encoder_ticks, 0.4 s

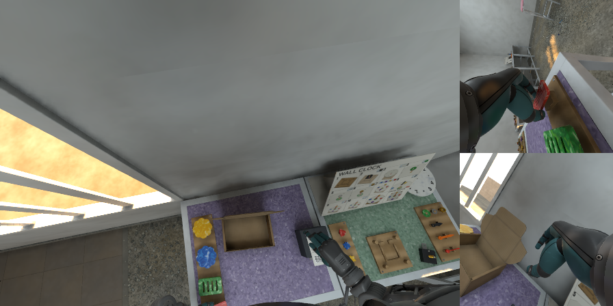R joints -41 76 -59 114 70 65 -38, 122 -281 230, 51 23 -83, 76 33 56, 28, tips 15 17 124, 15 77 125, 6 43 75, -10 40 66. L joints -21 44 -65 88 -92 41 -9, -73 115 48, 11 -71 -70, 99 15 0, 18, tips 15 -23 124, 15 -69 125, 6 -44 65, -10 -42 57. Torso joints 610. Base. Head -11 69. Camera 215 -11 989, 36 -7 -93, -20 -98 0
1583,2909,1374,3345,2849,2792,1611,28,15,17,124,15,77,125,6,43,75,-10,40,66,1813,2553,1305,3050,1005,2515,1949,18,15,-23,124,15,-69,125,6,-44,65,-10,-42,57,610,0,0,2048,1918,2830

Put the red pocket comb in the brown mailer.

1583,2910,1374,3346,2849,2792,1611,27,15,17,124,15,77,125,6,43,75,-10,40,66,1829,2612,1303,3219,931,2511,2125,4,16,-35,122,16,-58,123,6,-45,63,-10,-43,56,610,0,0,2048,1918,2830
